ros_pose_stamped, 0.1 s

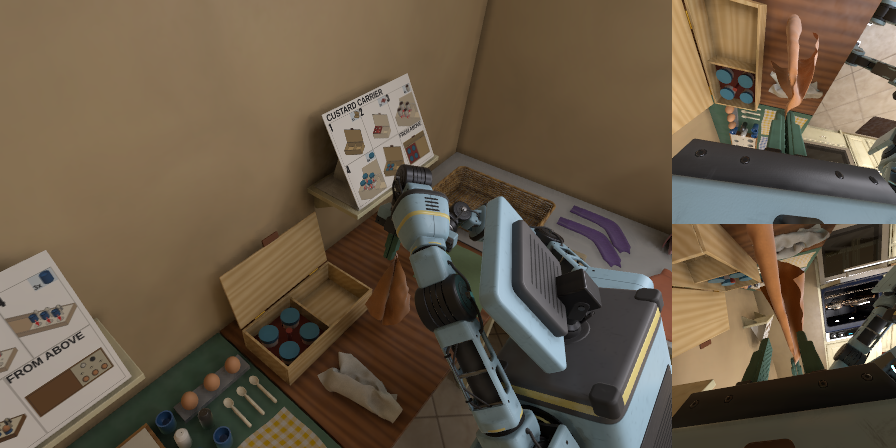R 550 -116 243, 0 99 -15, -100 0 -1, 36. L 550 58 374, 1 31 -95, -100 0 -1, 2. Base. Camera 132 733 1141, 51 -57 -65, -74 -67 0
right_pose: {position: {x: 0.5504, y: -0.1163, z: 0.2432}, orientation: {x: -0.538, y: 0.534, z: 0.460, w: 0.463}}
right_gripper: {position: 0.0357}
left_pose: {position: {x: 0.5504, y: 0.0583, z: 0.3735}, orientation: {x: -0.700, y: 0.697, z: 0.108, w: 0.112}}
left_gripper: {position: 0.0017}
base: {forward: 0.0000, left: 0.0000, turn_left: 0.000}

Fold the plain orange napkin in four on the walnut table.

right_pose: {position: {x: 0.5498, y: -0.1155, z: 0.2422}, orientation: {x: -0.538, y: 0.534, z: 0.460, w: 0.463}}
left_gripper: {position: 0.0002}
